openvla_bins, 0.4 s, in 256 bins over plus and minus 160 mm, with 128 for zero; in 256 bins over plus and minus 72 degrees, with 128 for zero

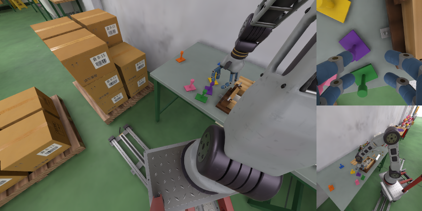R 342 -131 578, 1 55 83, 56 69 -46, 44, tips 19 -30 146, 18 29 146, -18 30 147, -18 -30 147. Base. Camera 519, 0 -56 -83

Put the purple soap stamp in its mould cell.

106 121 145 127 131 131 88 128 128 128 128 128 128 128 128 128 128 128 128 128 128 128
